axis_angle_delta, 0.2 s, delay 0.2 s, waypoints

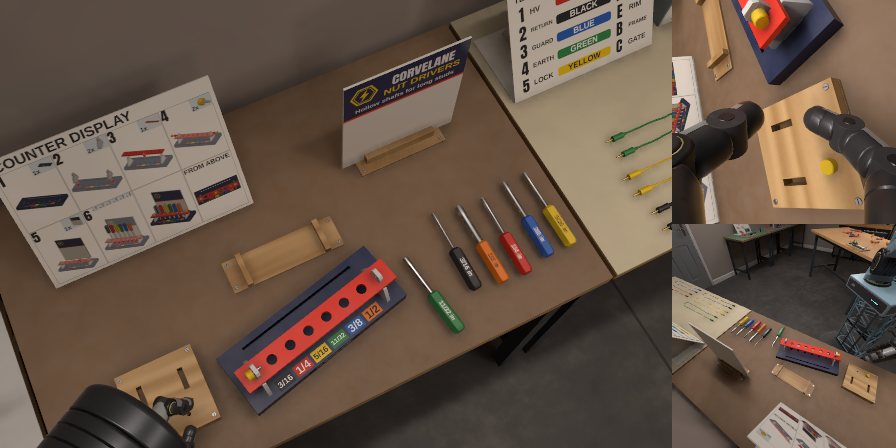R 337 403 929, 74 -16 -66, -67 -27 -69, 30, tips 0 -28 176, 30 125 157, 0 26 178, -30 125 157. Base. Camera 207 113 2275, 38 11 -92, 30 -95 1

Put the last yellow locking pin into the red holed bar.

position: -1.9 2.0 -1.0; rotation: -0.57 -0.15 0.81 31.5; gripper: 3.0; thumb: 0.0 0.0 0.0; index: 0.0 -0.1 0.1; middle: 0.0 0.0 0.0; ring: 0.0 0.0 0.0
base: 0.0 0.0 0.0
